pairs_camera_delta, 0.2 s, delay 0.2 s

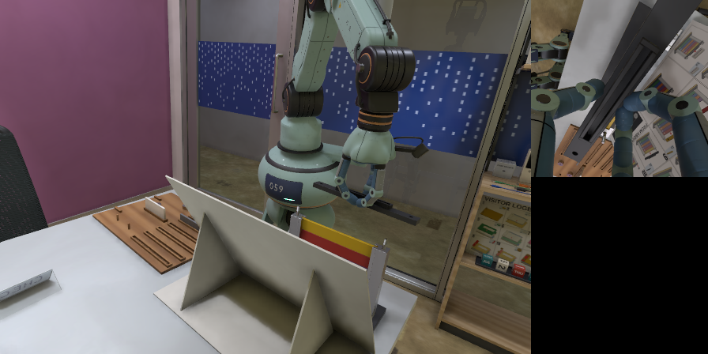R 190 46 642, -4 91 40, -67 27 -69, 15, tips 0 -24 147, 6 9 141, -7 9 141. Base. Camera 491, 7 -94 -34

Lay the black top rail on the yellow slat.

position x=+10 y=+23 z=+1 rotation rx=+0.1 ry=-2.7 rz=-1.5 grip=-15 thumb thumb_x=+0 thumb_y=+21 thumb_z=-9 index index_x=-9 index_y=-11 index_z=-7 middle middle_x=+9 middle_y=-11 middle_z=-7
